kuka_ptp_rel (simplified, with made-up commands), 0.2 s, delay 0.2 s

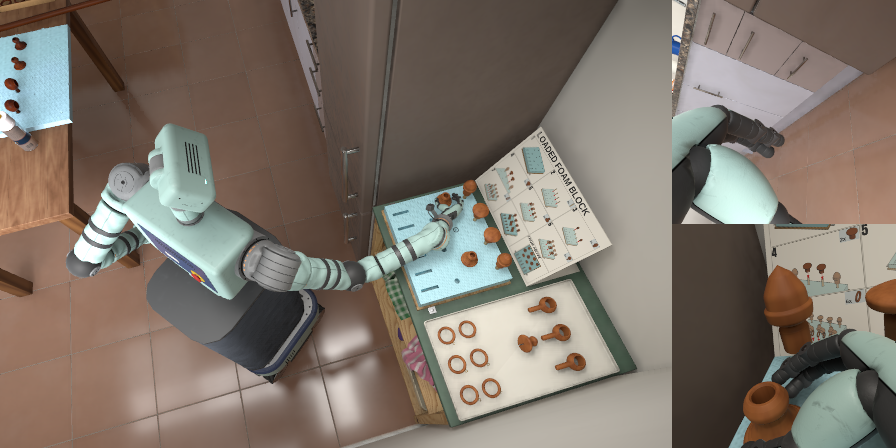R joints 29 24 33 66 66 -55 36, 619 -467 911, 61 61 -50, 71 -71 0, 46, tips 13 10 104, 20 69 106, 5 69 105. L joints -57 17 0 109 6 0 -6, 83 384 692, 17 29 -94, -98 8 -16, 81, tips 13 10 103, 18 -89 104, 3 -90 105. Torso joints 287. Base. Camera -139 -587 2216, 33 26 -91, 57 -82 -3

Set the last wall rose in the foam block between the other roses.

R: PTP_REL {A1 0.09, A2 0.64, A3 -0.31, A4 2.70, A5 -0.95, A6 -2.29, A7 3.99}
R: GRIP(46.5)
